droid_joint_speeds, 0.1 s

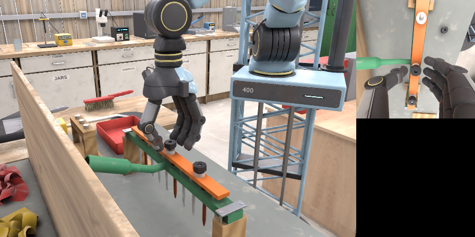R joints -25 32 -50 118 35 46 166, 598 -148 181, 0 0 -100, -85 53 0, 38, tips 0 -32 176, 30 29 178, 0 30 178, -30 30 178. Torso joints 524. Camera 1210 144 495, -85 -38 -36, -40 92 -1

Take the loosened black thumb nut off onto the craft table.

[-0.03, 0.02, -0.04, 0.00, 0.04, 0.02, -0.10, 0.76, 0.000, 0.020, 0.000, 0.000, -0.017, 0.000, 0.000, -0.014, 0.000, 0.000, -0.020, 0.000, 0.000]
